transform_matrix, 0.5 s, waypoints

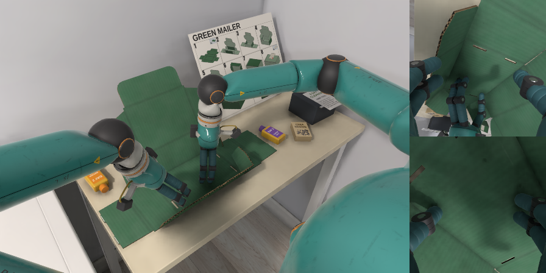R 520 -76 24, 0 9 -100, -83 56 5, 84, tips 0 -51 145, 12 50 146, -12 50 146. L 461 90 96, 12 -41 -90, 92 39 -6, 83, tips 0 51 145, 12 -50 147, -12 -50 147. Base. Camera 62 297 617, 60 -49 -64, -62 -78 2
right matrix: -0.560 -0.829 -0.003 0.520 -0.826 0.557 0.086 -0.076 -0.069 0.051 -0.996 0.024; gripper: 0.084; thumb: 0.000 -0.051 0.145; index: 0.012 0.050 0.146; middle: -0.012 0.050 0.146
left matrix: -0.377 0.918 0.121 0.461 0.823 0.392 -0.411 0.090 -0.425 -0.055 -0.904 0.096; gripper: 0.083; thumb: 0.000 0.051 0.145; index: 0.012 -0.050 0.147; middle: -0.012 -0.050 0.147
base: 0.000 0.000 0.000

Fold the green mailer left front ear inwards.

right matrix: -0.559 -0.829 0.000 0.520 -0.826 0.556 0.088 -0.076 -0.073 0.049 -0.996 0.008; middle: -0.012 0.051 0.147
left matrix: -0.050 0.999 0.021 0.443 0.870 0.054 -0.490 0.104 -0.491 -0.006 -0.871 0.084; gripper: 0.084; middle: -0.012 -0.049 0.147
